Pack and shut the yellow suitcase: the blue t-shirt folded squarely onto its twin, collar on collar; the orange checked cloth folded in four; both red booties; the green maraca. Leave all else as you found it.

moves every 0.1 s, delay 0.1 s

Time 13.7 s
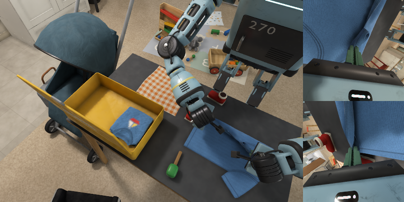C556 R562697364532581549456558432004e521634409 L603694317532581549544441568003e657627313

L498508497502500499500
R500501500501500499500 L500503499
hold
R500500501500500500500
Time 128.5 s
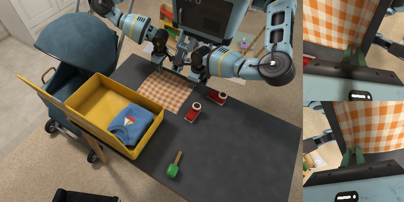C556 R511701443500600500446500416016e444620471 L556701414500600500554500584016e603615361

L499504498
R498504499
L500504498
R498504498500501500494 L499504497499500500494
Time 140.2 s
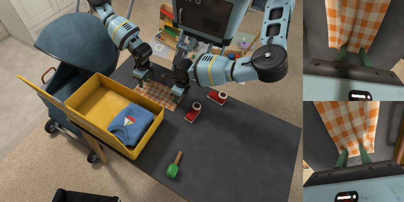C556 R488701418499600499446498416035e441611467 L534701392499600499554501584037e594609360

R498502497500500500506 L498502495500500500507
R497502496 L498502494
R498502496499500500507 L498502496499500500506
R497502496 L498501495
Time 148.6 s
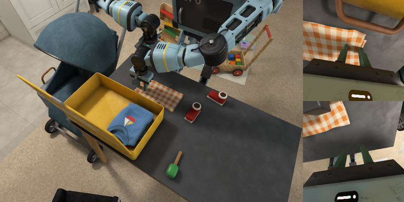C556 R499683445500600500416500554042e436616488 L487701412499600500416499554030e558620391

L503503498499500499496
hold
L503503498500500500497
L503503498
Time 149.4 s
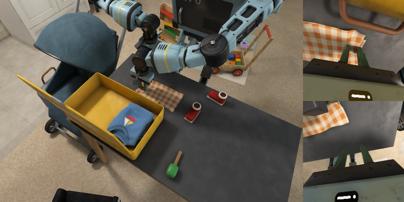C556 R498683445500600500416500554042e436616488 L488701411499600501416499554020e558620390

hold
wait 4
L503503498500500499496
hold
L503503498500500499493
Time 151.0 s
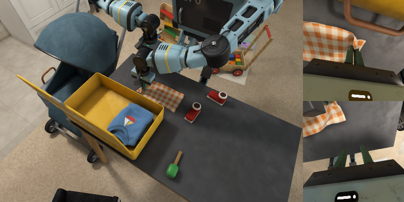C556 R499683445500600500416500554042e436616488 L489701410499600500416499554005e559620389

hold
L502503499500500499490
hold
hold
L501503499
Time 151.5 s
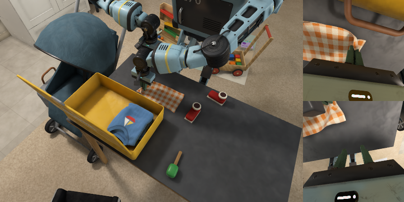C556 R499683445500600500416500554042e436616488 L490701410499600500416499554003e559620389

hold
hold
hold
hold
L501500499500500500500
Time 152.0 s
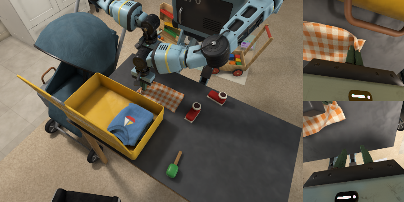C556 R499683445499600500416500554042e436616488 L490701410500600500416500554002e559620389

L502498499500500501500
L502495499501500502500
L501492499
L501491499501500501500
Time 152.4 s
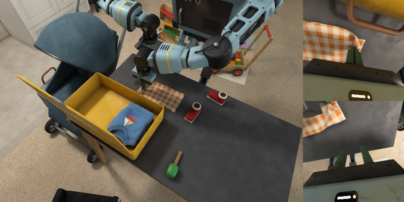C556 R498683445500600500416500554042e436616488 L490699410498600501416498554002e561619387

L501491500502500502500
L501491500
L501492499501500502500
L500493500501500502500
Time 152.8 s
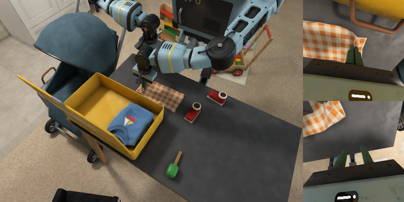C556 R498683445500600500416500554042e436616488 L491695410496600503416495554002e562618384

L500495499
L500497500
hold
hold
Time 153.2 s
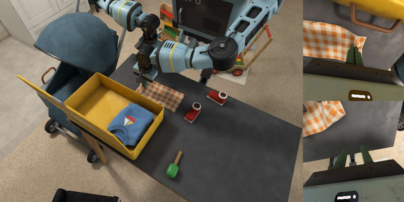C556 R498683445500600500416500554042e436616488 L491693409494600504416493554002e564617382

hold
L500502500
L499504501500500499500
L498506501499500498500
L497506502498500498500
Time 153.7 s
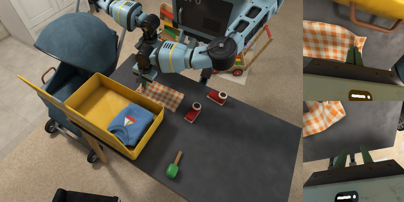C556 R498683445499600500416500554042e436616488 L490695410495600503416494554002e563617383

L497507502498500498500
L498507502498500498500
L498506502499500498500
L498504501499500498528
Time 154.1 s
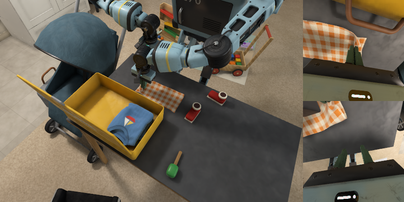C556 R498683445500600500416500554042e436616488 L489697410498600500416498554002e560618386

L499502501
L499500502500500500540
L500498501500500500536
L500498501
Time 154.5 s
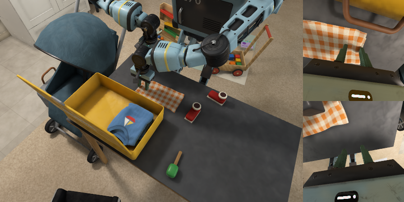C556 R498683445500600500416500554042e436616488 L489698411500600500416500554044e559618388

L500498501
hold
L500499501
hold
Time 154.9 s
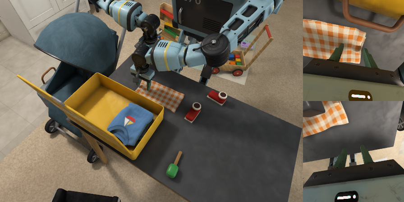C556 R498683445500600500416500554042e436616488 L489697412500600500416500554058e559618388

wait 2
L500496500
L501492499
L501489499
L501489499
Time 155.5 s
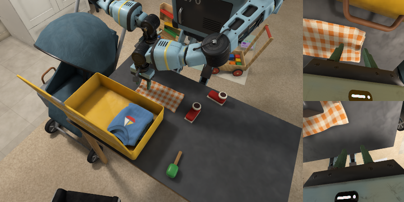C556 R498683445500600500416500554042e436616488 L489696411500600500416500554058e559617387

L501488499
R500500499 L502487498
L504487497
R500500499500501500503 L506487496
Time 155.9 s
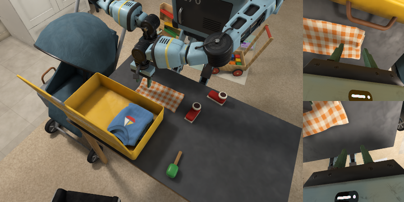C556 R498683445500600500416500554042e436616488 L490690411500600500416500554058e559615385

R500500499 L511487492
R500500498 L517486488
L524485483
R500500497 L530485479
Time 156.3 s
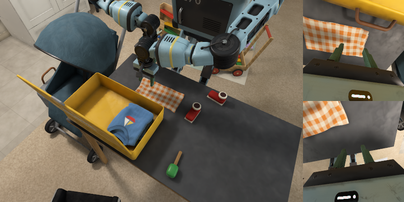C556 R498683444500600500416500554045e436616487 L494684407500600500416500554058e564612379

R500501495 L537486475e535487471
R499501491500499500504 L541486472
R499501487 L544487470
R499502484500500500500 L545489469
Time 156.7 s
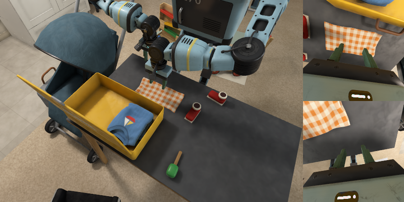C556 R498683442500600500416500554049e436616486 L509678397499600500416500554058e579606366

R499503482e503499487 L544490470
R499504481500500500504e503498486 L542492471
R498505480 L539494473
R499505481 L537495475
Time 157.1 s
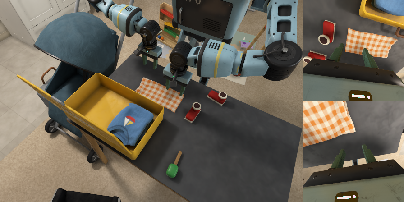C556 R498684434500600500416500554053e438616481 L528673383499600500416500554058e599602357

R499505483 L535496476
R499505485500500500503 L534496477e537490497
R499505488 L533496478e535489498
R499505492 L532496479
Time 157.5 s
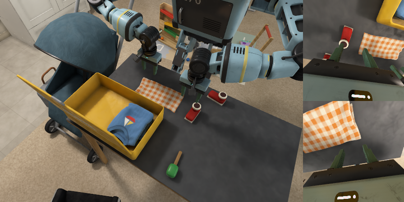C556 R497687427500600500416500554056e440617476 L544671372500600500416500554058e617599354

R499506495 L531498480
R500506497 L529497479
R500508498 L528498481
R500508498 L527498482
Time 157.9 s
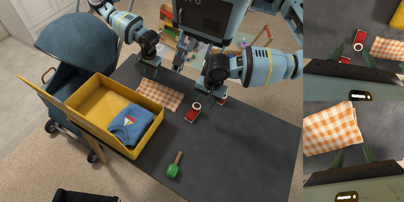C556 R497689424500600500416500554056e441618475 L557670363500600500416500554058e632596355

R500508499 L525499483
R499508499 L523499484
R499508499 L522499486
R500508499 L520500487e516494505
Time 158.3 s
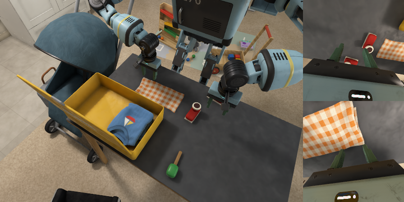C556 R497693423500600500416500554056e442620474 L568669355500600500416500554058e643594358

R500508500 L518500489
R500506501 L515500490
R500503500 L509500494
hold
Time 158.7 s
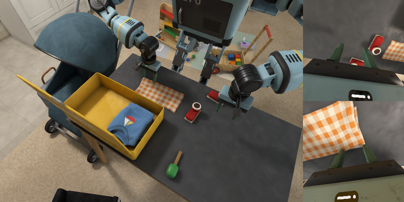C556 R497696423500600500416500554056e443621474 L576669350500600500416500554058e649592360

hold
hold
R500502500
R500504500
R500506499
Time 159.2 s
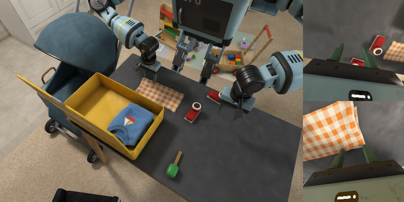C556 R497697423500600500416500554056e443621474 L576669350500600500416500554058e650592360

R500508498
R500508499
R500507499e502500499
R500507499e502500498
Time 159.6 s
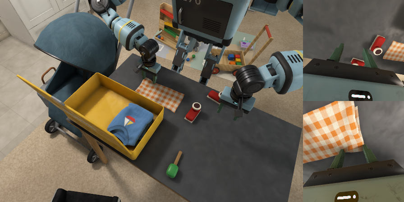C556 R497699423500600500416500554056e444623474 L576669350500600500416500554058e650592360

R500506499e501501499
hold
hold
hold
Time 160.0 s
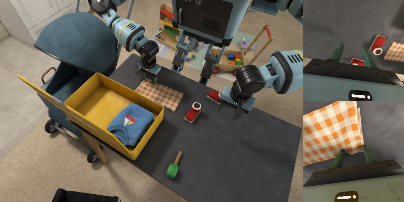C556 R496701422500600500416500554056e444623474 L576669350500600500416500554058e650592360

R500503500
R501503500500500500494
R502503500
R502503500500500499497
R502503500
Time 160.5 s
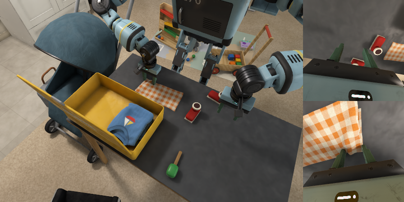C556 R497701422499600500416499554048e444623473 L576669350500600500416500554058e650592360

R502503500500500500495
R502503499
R502503499500500499496
R502503499
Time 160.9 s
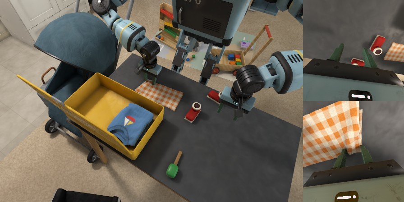C556 R497701422499600500416499554039e445623473 L576669350500600500416500554058e650592360

R502503500500500499495
R503503499
R503503499500500500496
hold
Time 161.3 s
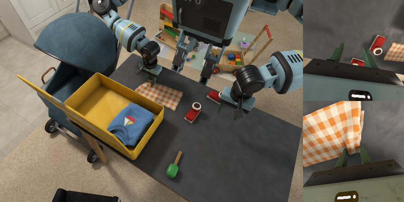C556 R498701421500600500416500554031e445623472 L576669350500600500416500554058e650592360

R502503500500500499495
R502503500
R502503500500500499496
R502503499
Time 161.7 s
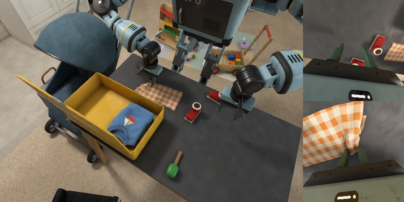C556 R499701421500600500416500554024e445624472 L576669350500600500416500554058e650592360

R502503499500500500495
hold
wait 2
R501503500
R502503500500500499496
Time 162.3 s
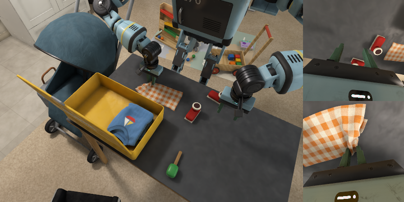C556 R499701421499600500416500554019e446624471 L576669350500600500416500554058e650592360

R502503500
R502503500501500500496
R503503499
R503503499500500499494
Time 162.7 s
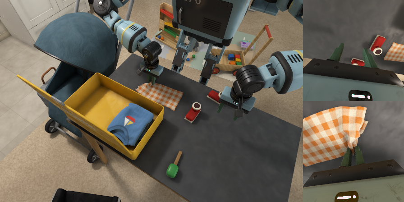C556 R500701420499600500416499554013e446624471 L576669350500600500416500554058e650592360

R502503499500500499494
hold
hold
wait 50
R501499500499500501500
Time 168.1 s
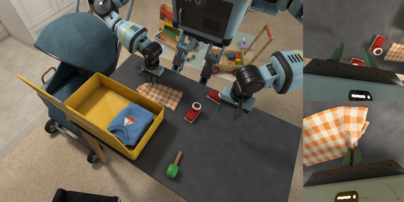C556 R500701420500600500416499554007e447624470 L576669350500600500416500554058e650592360

R502494500497501503500
R502490499496501504500
R503487499496500505495
R504486498495500506500
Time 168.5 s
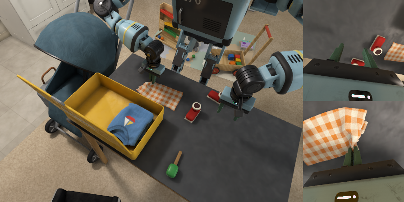C556 R501699420496600497416498554005e447624470 L576669350500600500416500554058e650592360

R505486498495500506500
R505487498497500507500e505496488
R506488497498501507500e507496485
R507488496498501507500
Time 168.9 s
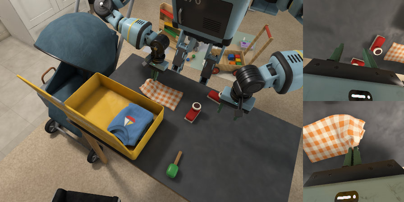C556 R503693419486599491416494555004e448623466 L576669350500600500416500554058e650592360

R508490496499501506500
R508491496499501506500 L500500500
R507493496499501506500
R507495496499501505500
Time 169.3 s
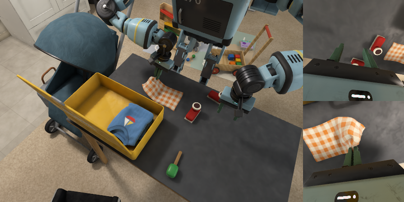C556 R506688417477597489418487556004e452622460 L576669350500600500416500554058e650592360

R506496496499501504500
hold
hold
hold
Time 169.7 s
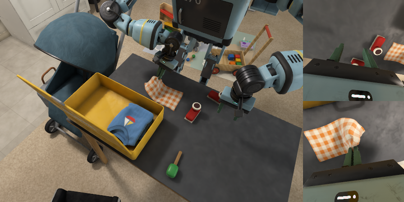C556 R508686416471595488420483557004e456623456 L576669350500600500416500554058e650592360

hold
R503499498502499502500
R506498496504497504500
R509498494505497506500
R510498493506496507500e520496479
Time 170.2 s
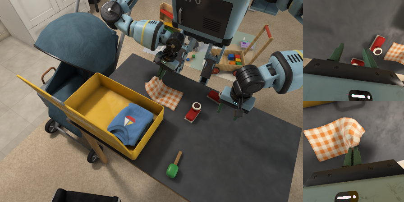C556 R509686415469595490419479555004e458623453 L576669350500600500416500554058e650592360

R511499492507496508500e523490474
R511499492508496508500e525486472
R512501493508496507500e526486474
R511502492508497506500e526486477
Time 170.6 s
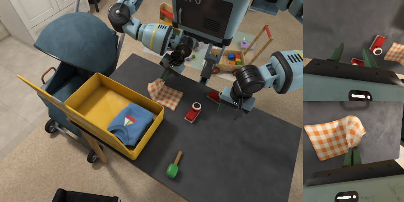C556 R514685411459591498419465547004e468619443 L576669350500600500416500554058e650592360

R511503493508499506500e527487479
R511504494508499506500e527489482
R510505494507498505500e525496487
R508506494506498504500e521501492
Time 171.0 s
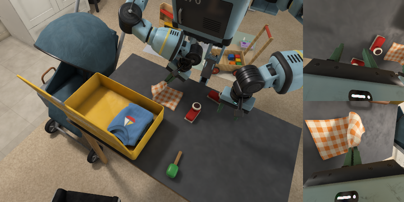C556 R519687408451587507422452540004e479614433 L576669350500600500416500554058e650592360

R507506496505499503500
R506504497504499503500
hold
R501501500
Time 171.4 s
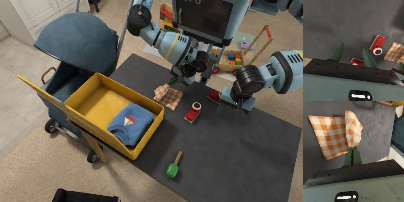C556 R522689406446583513423445534004e487615431 L576669350500600500416500554058e650592360

hold
hold
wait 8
R501503500500501501500
R501506500500503501500
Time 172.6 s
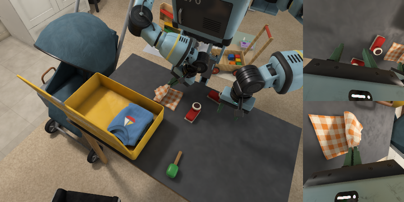C556 R522689406446583513424445534004e488615431 L576669350500600500416500554058e650592360

R502508500500503501500
R502509499499504501500
R502510500499504501500
R502510500499504501500
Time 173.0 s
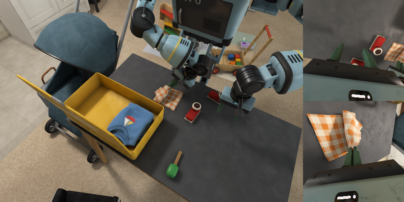C556 R523692406445582516426444538004e490617431 L576669350500600500416500554058e650592360

R502509500499503501500
R502507500499503501517
R501504500
hold
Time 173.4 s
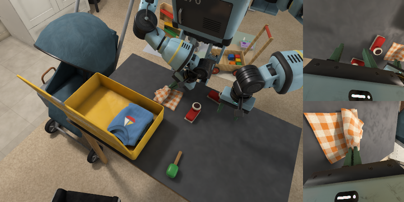C556 R524696406445582518429443542008e493620432 L576669350500600500416500554058e650592360

hold
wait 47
R501500499
hold
R502500499
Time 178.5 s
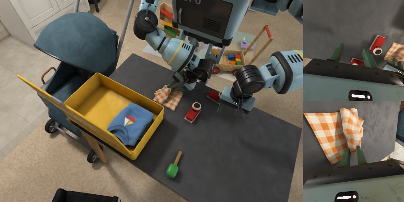C556 R524696406445582518430443543021e493620432 L576669350500600500416500554058e650592360

R502500499
R503500498500500499500
R505501498499500498500
R507502497498500497500
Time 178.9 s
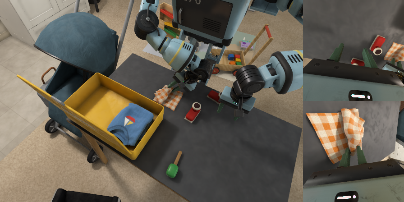C556 R525696406445582518429444543021e494620431 L576669350500600500416500554058e650592360

R508502496497499496500
R508501496497499495500
R508500496497500495500
R509500495496500495500
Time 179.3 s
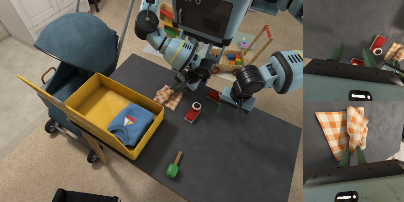C556 R528697404450586514426449544021e494621432 L576669350500600500416500554058e650592360

R510500495496499494500
R509497496496499493500e493495499
R508494496495499493500
R508491497495498493500
